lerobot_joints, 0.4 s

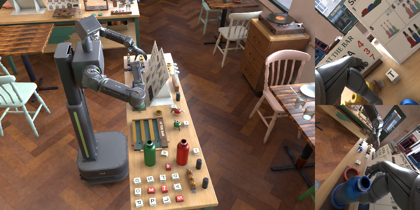R joints 74 31 -80 126 70 -63 17, 359 47 192, -2 1 -100, 21 98 1, 50, tips 12 8 104, 20 71 106, 5 70 105, -9 34 55, -18 33 49. L joints 102 101 -122 116 61 -38 28, 409 447 105, 0 0 -100, -100 1 0, 81, tips 13 10 103, 18 -89 104, 3 -90 105, -11 -90 102, -24 -88 86. Torso joints 719. Base. Camera 323 -1529 1312, 9 74 -66, 99 -12 -1
{"right_j1.pos": 74.1, "right_j2.pos": 31.1, "right_j3.pos": -80.3, "right_j4.pos": 126.2, "right_j5.pos": 70.1, "right_j6.pos": -62.6, "right_j7.pos": 17.4, "right_grip.pos": 62, "right_thumb_x.pos": 12.4, "right_thumb_y.pos": 7.7, "right_thumb_z.pos": 104.4, "right_index_x.pos": 20.2, "right_index_y.pos": 70.7, "right_index_z.pos": 105.6, "right_middle_x.pos": 5.2, "right_middle_y.pos": 70.2, "right_middle_z.pos": 104.8, "right_ring_x.pos": -8.6, "right_ring_y.pos": 33.8, "right_ring_z.pos": 55.1, "right_little_x.pos": -18.0, "right_little_y.pos": 32.9, "right_little_z.pos": 49.0, "left_j1.pos": 101.6, "left_j2.pos": 100.9, "left_j3.pos": -122.4, "left_j4.pos": 116.3, "left_j5.pos": 61.3, "left_j6.pos": -37.9, "left_j7.pos": 27.6, "left_grip.pos": 100, "left_thumb_x.pos": 12.7, "left_thumb_y.pos": 10.4, "left_thumb_z.pos": 103.3, "left_index_x.pos": 17.7, "left_index_y.pos": -89.1, "left_index_z.pos": 104.2, "left_middle_x.pos": 3.3, "left_middle_y.pos": -89.6, "left_middle_z.pos": 105.2, "left_ring_x.pos": -10.5, "left_ring_y.pos": -90.1, "left_ring_z.pos": 102.1, "left_little_x.pos": -23.7, "left_little_y.pos": -88.0, "left_little_z.pos": 85.7, "t1.pos": 719.2, "forward.pos": 0.0, "left.pos": 0.0, "turn_left.pos": 0.0}

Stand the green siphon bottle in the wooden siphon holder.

{"right_j1.pos": 77.3, "right_j2.pos": 44.0, "right_j3.pos": -74.6, "right_j4.pos": 133.7, "right_j5.pos": 77.6, "right_j6.pos": -64.7, "right_j7.pos": 18.3, "right_grip.pos": 62, "right_thumb_x.pos": 12.6, "right_thumb_y.pos": 7.5, "right_thumb_z.pos": 104.4, "right_index_x.pos": 20.1, "right_index_y.pos": 70.9, "right_index_z.pos": 105.6, "right_middle_x.pos": 5.2, "right_middle_y.pos": 70.2, "right_middle_z.pos": 104.8, "right_ring_x.pos": -8.7, "right_ring_y.pos": 33.4, "right_ring_z.pos": 55.1, "right_little_x.pos": -17.5, "right_little_y.pos": 32.9, "right_little_z.pos": 49.4, "left_j1.pos": 101.6, "left_j2.pos": 101.0, "left_j3.pos": -122.3, "left_j4.pos": 116.5, "left_j5.pos": 61.2, "left_j6.pos": -38.0, "left_j7.pos": 27.7, "left_grip.pos": 100, "left_thumb_x.pos": 12.7, "left_thumb_y.pos": 10.3, "left_thumb_z.pos": 103.3, "left_index_x.pos": 17.7, "left_index_y.pos": -89.0, "left_index_z.pos": 104.3, "left_middle_x.pos": 3.3, "left_middle_y.pos": -89.5, "left_middle_z.pos": 105.2, "left_ring_x.pos": -10.5, "left_ring_y.pos": -90.1, "left_ring_z.pos": 102.1, "left_little_x.pos": -23.7, "left_little_y.pos": -87.9, "left_little_z.pos": 85.7, "t1.pos": 718.9, "forward.pos": 0.0, "left.pos": 0.0, "turn_left.pos": 0.0}
